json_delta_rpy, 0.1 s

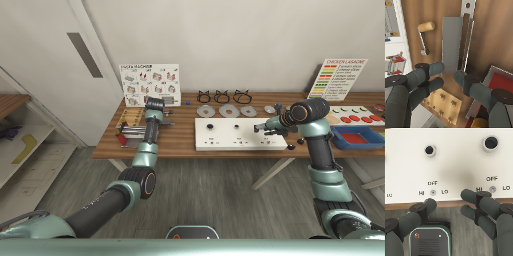R 528 -330 191, 40 10 -91, 0 -99 -11, 31, tips 0 -25 145, 12 23 146, -12 23 146. L 710 210 101, 52 21 -83, -84 -5 -54, 13, tips 0 16 145, 12 -14 147, -12 -14 146. Base. Head 0 49. Camera 132 -1 671, 65 0 -76, 0 -100 0

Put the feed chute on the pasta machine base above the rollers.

{"left": {"position": {"x": -1.9, "y": -1.0, "z": -2.7}, "rotation": {"roll": -0.2, "pitch": 0.0, "yaw": -0.3}, "grip": 0.11}}
